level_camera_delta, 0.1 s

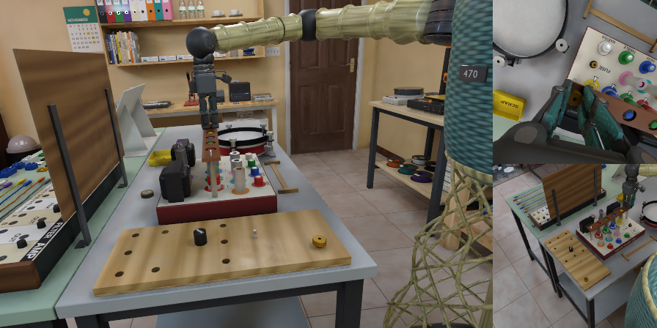R -126 186 942, 1 100 0, 22 0 -98, 22. Base. Camera 361, -2 33 94, 100 6 0

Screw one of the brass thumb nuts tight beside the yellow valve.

R500500501501550500495
